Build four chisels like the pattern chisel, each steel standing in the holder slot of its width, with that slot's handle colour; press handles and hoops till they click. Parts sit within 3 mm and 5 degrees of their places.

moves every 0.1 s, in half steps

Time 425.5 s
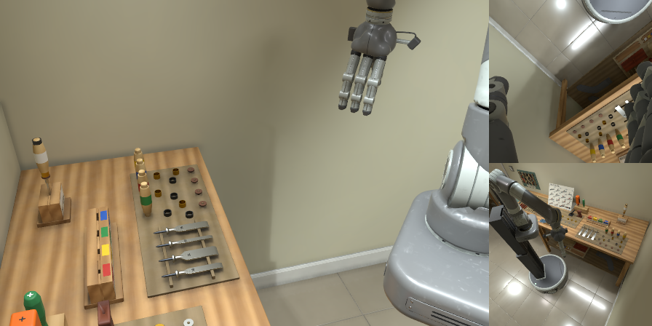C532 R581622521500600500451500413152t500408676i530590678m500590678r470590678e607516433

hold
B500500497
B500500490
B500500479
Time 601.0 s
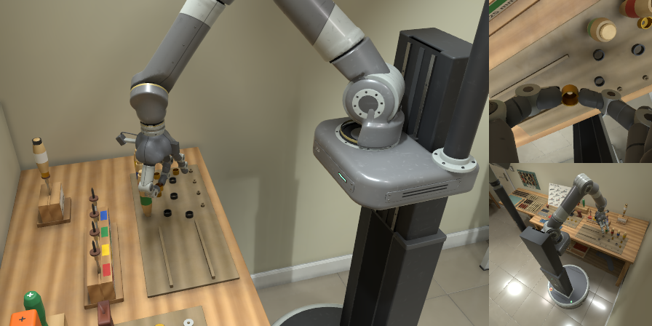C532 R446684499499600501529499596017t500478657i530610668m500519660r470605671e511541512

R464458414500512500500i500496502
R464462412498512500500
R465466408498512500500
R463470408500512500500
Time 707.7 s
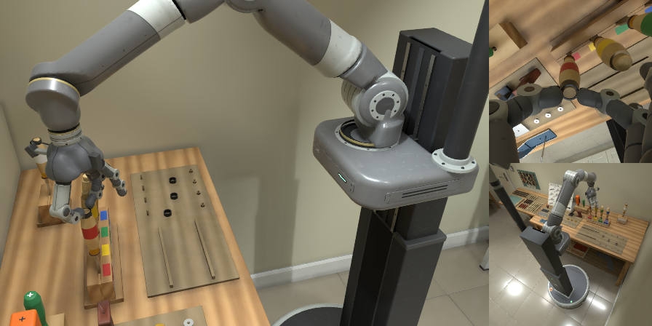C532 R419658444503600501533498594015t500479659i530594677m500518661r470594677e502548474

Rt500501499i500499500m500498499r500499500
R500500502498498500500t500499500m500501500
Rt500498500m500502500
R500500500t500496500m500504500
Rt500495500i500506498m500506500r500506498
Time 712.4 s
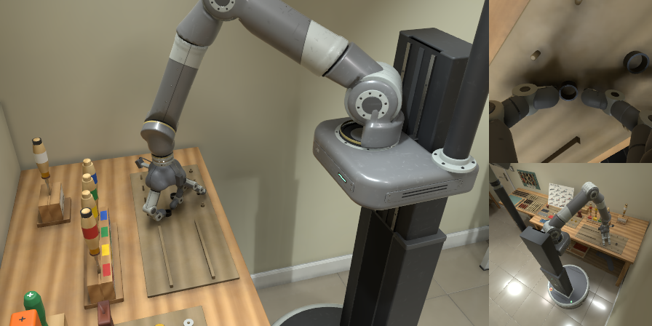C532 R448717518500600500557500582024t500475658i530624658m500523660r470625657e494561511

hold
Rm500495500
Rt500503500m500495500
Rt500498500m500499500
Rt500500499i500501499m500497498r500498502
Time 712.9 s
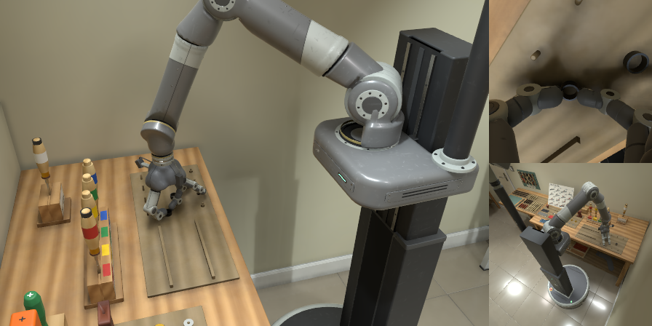C532 R448717518500600500557500582015t500479658i530623659m500518660r470625657e495561511

Rt500502498i500497503m500496497r500493506
Rt500503499i500494505m500495498r500493506
R500498500i500492506r500492506
R500494500i500493505r500492506
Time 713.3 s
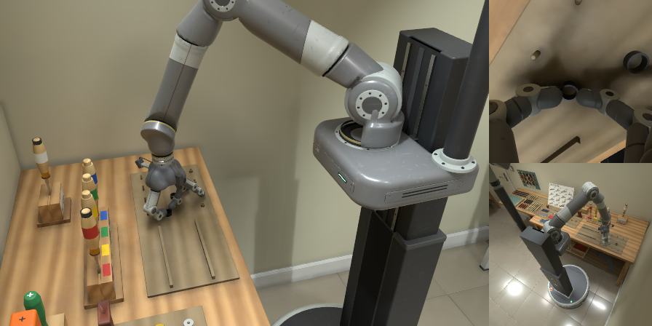C532 R448717518500600500557500582015t500478658i530617664m500517660r470618663e495561511

R498480498i500493505r500492506
R497464493t500504498i500492505r500492505
R490446482r500493505
R484428469i500495503r500494504e525454479
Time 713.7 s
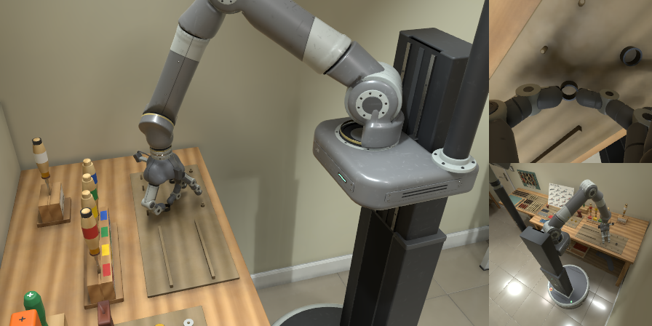C532 R447710516500600500557500582015t500478658i530607670m500517660r470608670e497556509

R480418459i500495503r500495503e528452474
R477418450i500495503r500498501e527456467
R473420446
R470420443r500499500
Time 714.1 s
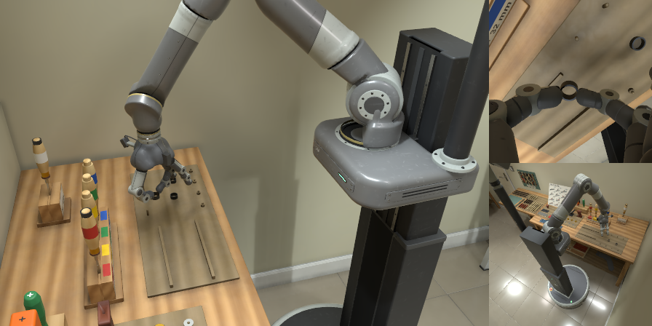C532 R442692506500600501557500582015t500478658i530602673m500517660r470604672e504545502

R470424441
R468426439i500499500r500498501
R468426439498498500500r500497501
R467428437
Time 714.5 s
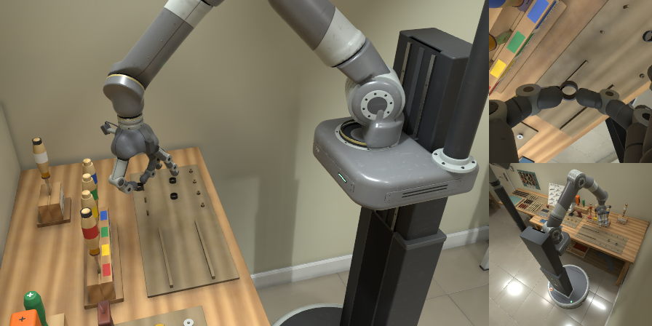C532 R435675493500600500557500582015t500478658i530601673m500517660r470602673e509539494

R467432435e509490477
R465432432
R463434432
R463438430500498500500
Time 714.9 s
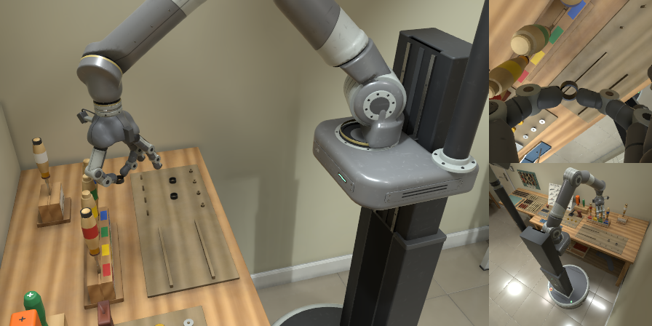C532 R428659478500600500557500582015t500478658i530601673m500517660r470600674e510537488

R462446428
R462454426
R467476437
R478506454
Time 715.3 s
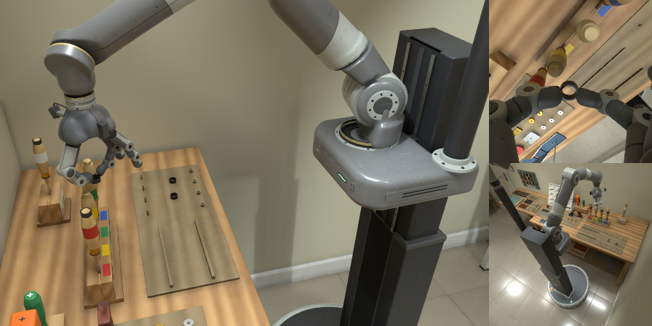C532 R420650462500600500556500583015t500478658i530601673m500517660r470600674e508540481

R487518476
R495510493
R500502500
hold
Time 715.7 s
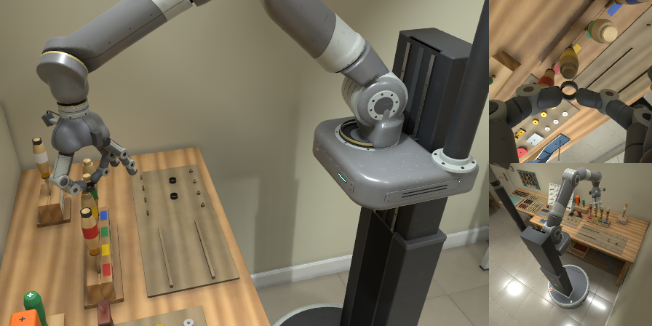C532 R418652459500600500556500583015t500478658i530601673m500517660r470600674e506542479

hold
R487508508
R476516513
R482516512
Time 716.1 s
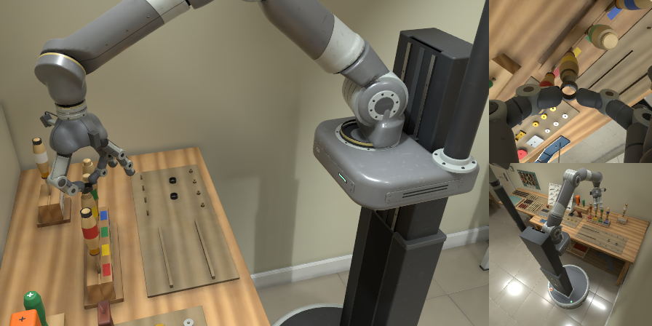C532 R416654460500600500556500583015t500478658i530601673m500517660r470600674e504544479

R493510503
R500506500
R500506500
R500508500
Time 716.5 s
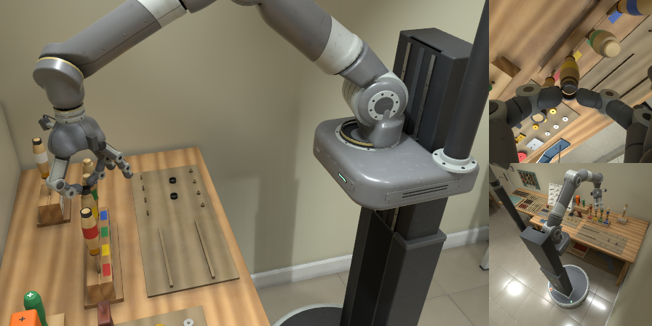C532 R415656461500600500556500583015t500478658i530601673m500517660r470600674e503545479

R500508500
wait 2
R500500500
hold
Rt500506497i500501499m500492496r500503499
R502504500t500513493i500504498m500481489r500505498
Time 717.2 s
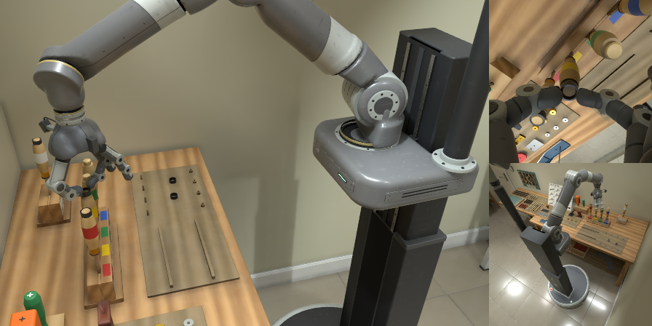C532 R415657461500600500556500583015t500478658i530601673m500517660r470600673e502546479

R500508500t500520487i500503499m500470479r500503499
R500506500t500524484i500498501m500465474r500498501
R500504500t500525483i500494503m500465474r500495502
R502508500m500465474r500495502
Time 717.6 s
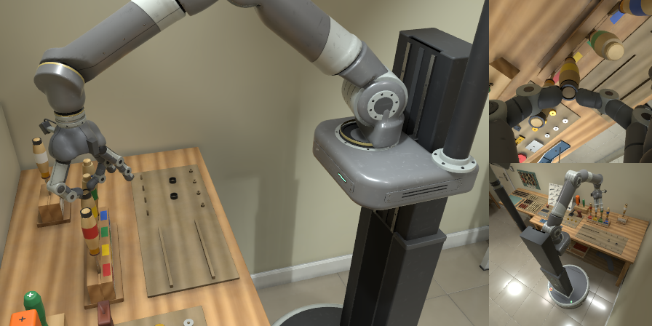C532 R415658461500600500556500583014t500478659i530602673m500516660r470602673e502546479

R502514500i500495502r500495502
R500522500i500496502r500496502
R500530500
R502534500
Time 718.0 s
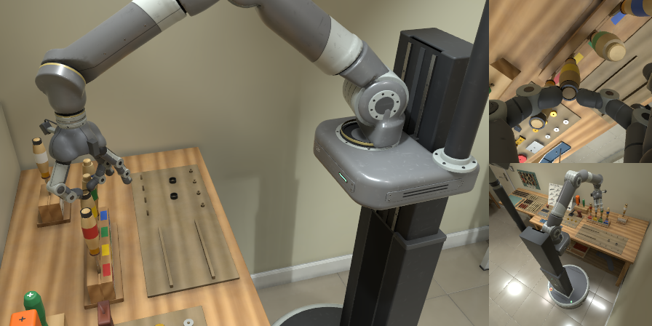C532 R414659461498600500556501583015t500479658i530596676m500517660r470596676e502546479

R504538503501500496500e487516508
R504538503
hold
R502528500
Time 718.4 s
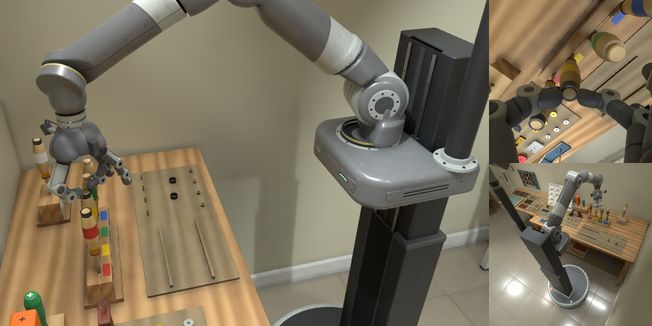C532 R414659461498600499556502583015t500479657i530595676m500518659r470595676e501547480

R504520501
R502510500
R502500500
R502494500
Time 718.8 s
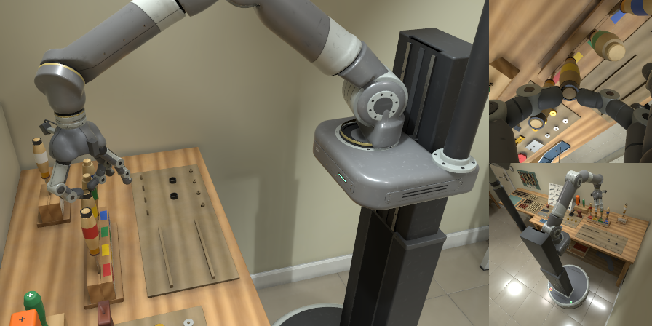C532 R415659461500600500556501583014t500479658i530595676m500517660r470595676e502547480

R502490500
R500490500t500524484i500499500m500463472r500499500
R500492500
hold
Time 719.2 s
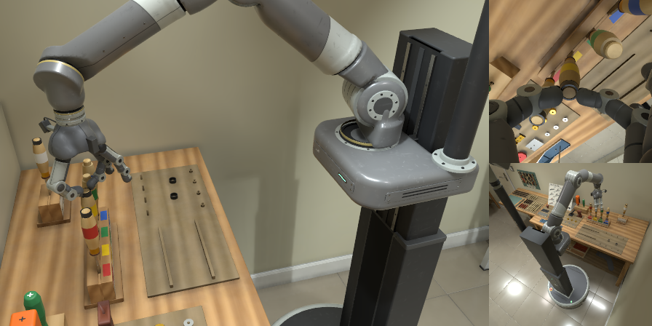C532 R415657461500600500556500583014t500479659i530594676m500517661r470594676e502546480

hold
hold
hold
R500500500500500498500t500524484m500465473
R500500500501500496500t500521487i500498501m500469478r500498501
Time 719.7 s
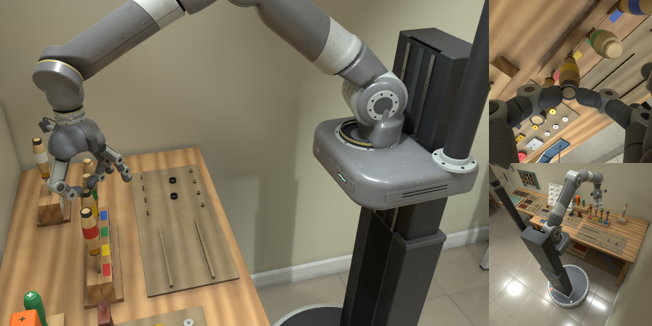C532 R415657461500600500556500583014t500479659i530594676m500516661r470594676e502546480

R500502500501500494500t500517489i500496502m500474482r500496502
R500504500t500514491i500495502m500478486r500495502
R500506500t500511494m500483490
R500504500502500498500t500508495i500500501m500487492r500501500
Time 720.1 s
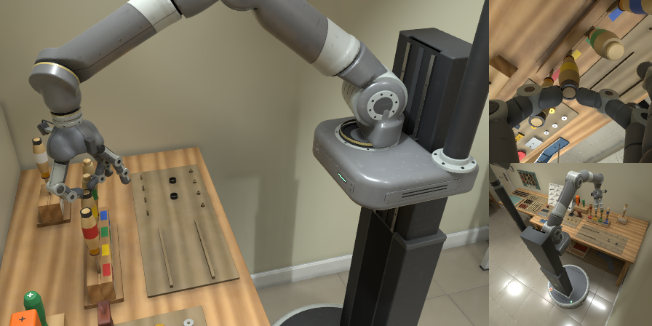C532 R415658461503600500556498583014t500479659i530590678m500517661r470590678e501548480

R500502500t500507496i500503499m500488493
R500500500500500500500m500489494r500503499
Rt500506496i500502499m500490494r500502499
Rt500506497i500502499m500491495r500502499
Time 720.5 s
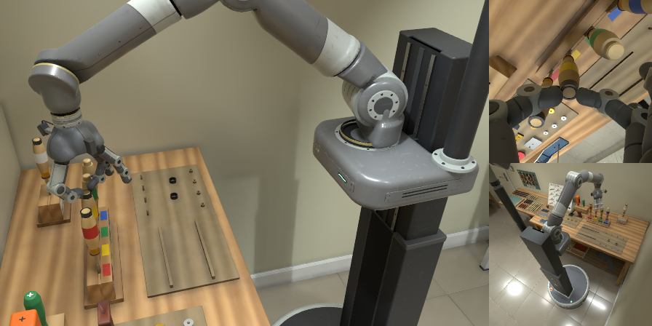C532 R415658461503600501556498583014t500479659i530594677m500517661r470594677e500548479

hold
Rt500503498m500495497
Rt500501500i500499500m500499500r500499500
R500500500500498500500t500499500m500501500
Rt500497500m500503500
Rt500495500m500505500
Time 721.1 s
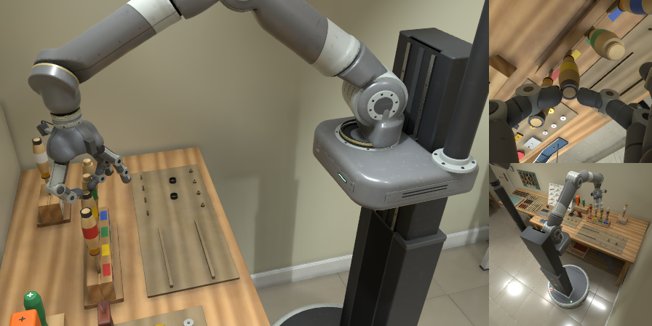C532 R415658461503600501555498583017t500477659i530592677m500518661r470592677e500548479

Ri500511495m500507500r500511495
Rt500498499i500520489m500505499r500516492
Rm500502499r500521488
R502492502i500516490r500516490
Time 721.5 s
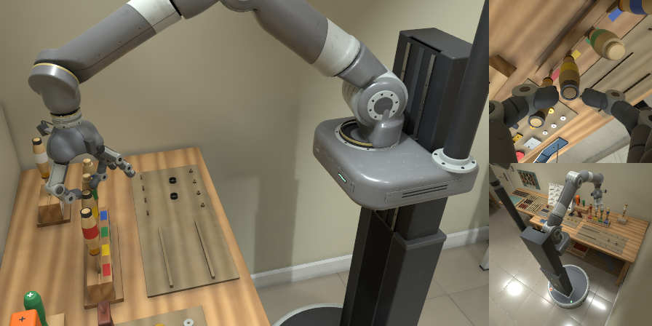C532 R415658461503600501555498583025t500474658i530609668m500523661r470608669e500548479

R503472507i500511492r500513491
R511464524i500510492r500510492
R525476554i500507494r500507494
R535498578i500505496
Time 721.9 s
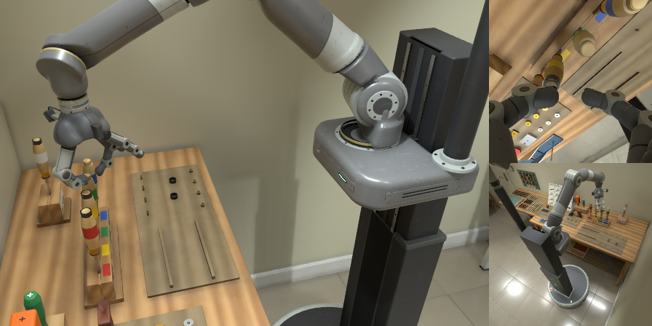C532 R418653469503600501555498583025t500474658i530623658m500523660r470623658e504543482

R540516589i500503498r500502498
R540530587
R539538584500500500500
R539542582500502502500r500501500e512490542
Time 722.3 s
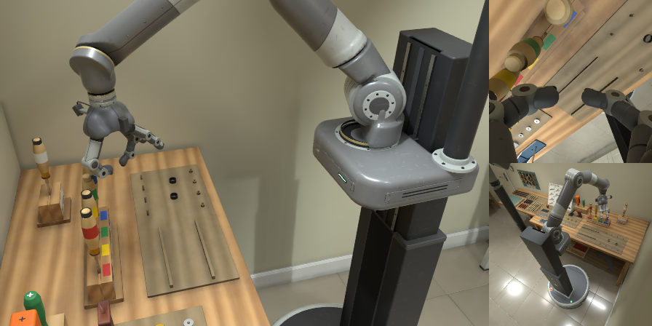C532 R427660488503600500555498583025t500474658i530625657m500523660r470624657e509539490

R539544582e510494542
R539548582e505500539
R537552580
R535554578
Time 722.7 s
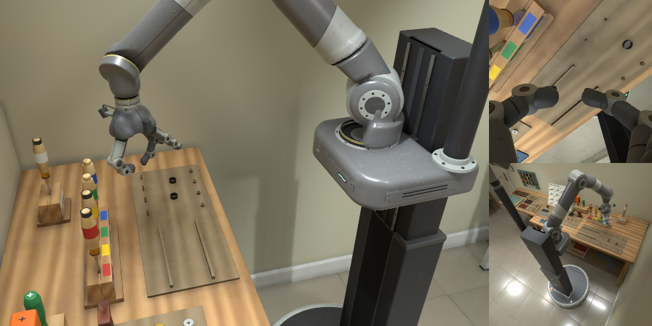C532 R435671506502600500556499583025t500474658i530625657m500523660r470625657e510538499

R536554576502500502500
R536556576
R534558574
R532562571
